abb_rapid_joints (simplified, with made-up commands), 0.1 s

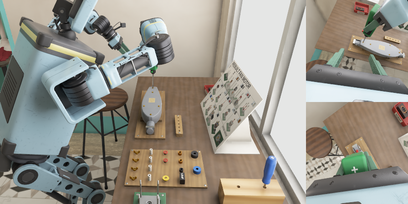R joints 135 9 -95 80 -85 75 -144, 575 41 222, 27 19 -95, 58 -81 0, 42. L joints 145 54 -99 133 -101 62 -128, 476 142 249, 53 -34 -77, -54 -84 0, 75. Torso joints 378. Base. Camera -166 -1051 716, 49 72 -49, 83 -56 0
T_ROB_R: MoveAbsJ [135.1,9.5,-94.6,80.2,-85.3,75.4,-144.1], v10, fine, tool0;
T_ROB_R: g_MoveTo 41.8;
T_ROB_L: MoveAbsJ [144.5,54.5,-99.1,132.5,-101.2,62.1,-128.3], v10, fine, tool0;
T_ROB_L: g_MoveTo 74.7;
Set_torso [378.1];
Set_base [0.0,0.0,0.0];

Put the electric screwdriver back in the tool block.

T_ROB_R: MoveAbsJ [134.9,9.8,-94.4,80.7,-85.5,74.9,-144.9], v20, fine, tool0;
T_ROB_R: g_MoveTo 31.8;
Set_base [-0.1,-0.1,0.0];
